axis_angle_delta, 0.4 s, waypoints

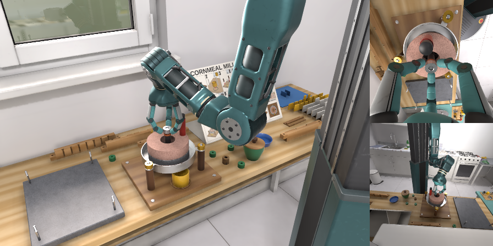R 342 -211 167, -1 1 -100, -4 100 1, 29, tips 0 -24 152, 20 11 152, -19 11 153. Base. Camera 140 552 633, 16 -85 -50, -98 -18 -2

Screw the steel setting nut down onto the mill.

position: 0.0 -0.1 0.1; rotation: 0.00 -0.01 1.00 37.9; gripper: 3.2; thumb: 0.0 -0.1 0.0; index: 0.1 0.1 0.0; middle: -0.2 0.1 -0.1
base: 0.0 0.0 0.0
